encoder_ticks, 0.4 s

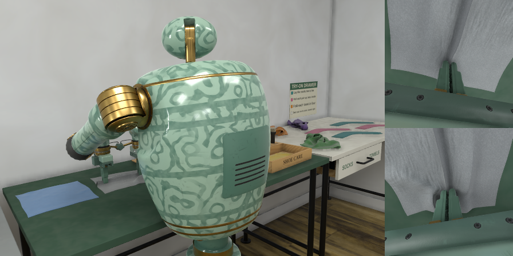R joints 72 12 -71 63 95 -106 -4, 569 -78 17, 0 2 -100, 100 -7 0, 3. L joints 69 8 -62 56 89 -111 -17, 588 88 16, 0 0 -100, -100 6 0, 2. Torso joints 301. Base. Camera -649 601 466, 76 -62 -18, -64 -77 -3
2863,2180,1235,2769,3133,837,1998,3,2836,2134,1342,2683,3060,787,1854,2,301,0,0,2048

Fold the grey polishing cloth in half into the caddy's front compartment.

2882,2191,1239,2796,3166,804,2028,0,2851,2143,1347,2712,3094,743,1890,0,301,0,0,2048
